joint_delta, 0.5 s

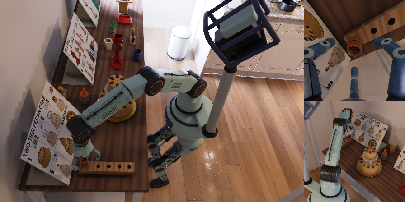R joints -26 47 54 -4 72 -83, 577 277 116, 0 -1 -100, -33 94 0, 89, tips 0 -53 147, 45 26 147, -45 26 147. Torso joints 268. Base. Camera 545 846 1181, -26 -61 -75, -96 24 14

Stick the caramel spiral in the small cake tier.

R501513519499467501461t500516500i480489500m520489500
